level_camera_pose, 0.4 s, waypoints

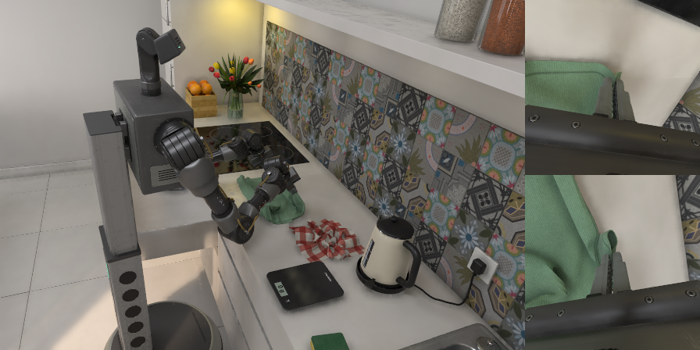R 185 884 1417, 45 79 41, 80 -57 20, 4. L 83 922 1646, 43 89 16, 83 -46 30, 4. Base. Camera 1323, 3 50 87, 100 -6 0
R546721604545579541580443520004 L521730661543589516583454530004 B500500500

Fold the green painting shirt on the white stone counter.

R537721601558570541570431518002 L518730660556580521575440527002
